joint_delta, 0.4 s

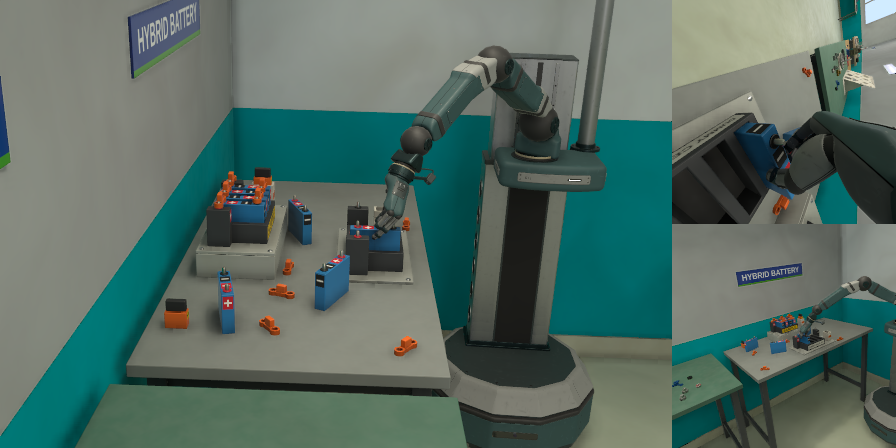R joints 38 48 73 22 -54, 615 -453 103, -14 -51 -85, 98 6 -20, 11, tips 16 28 124, 15 64 125, 6 45 63. Torso joints 582. Base. Camera 2449 -415 798, -93 -7 -35, -8 100 3

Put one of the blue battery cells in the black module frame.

R500504505489501489t502532487i507468484m500500500 B500500500
